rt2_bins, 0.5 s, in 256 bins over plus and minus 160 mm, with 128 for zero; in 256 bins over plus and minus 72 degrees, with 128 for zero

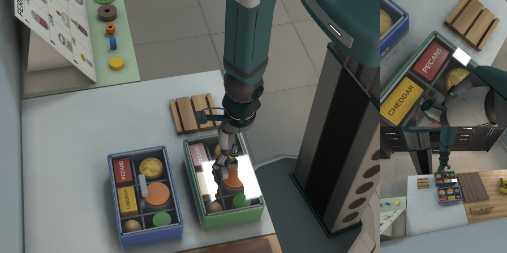R 387 156 78, 18 58 -79, -21 -76 -61, 0, tips 47 50 114, 20 39 112, 6 37 69. Camera 725 746 1076, -24 -57 -78, -93 38 0

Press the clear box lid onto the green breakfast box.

0 128 128 118 128 128 128 255 128 128 128 128 128 128 128 128 128
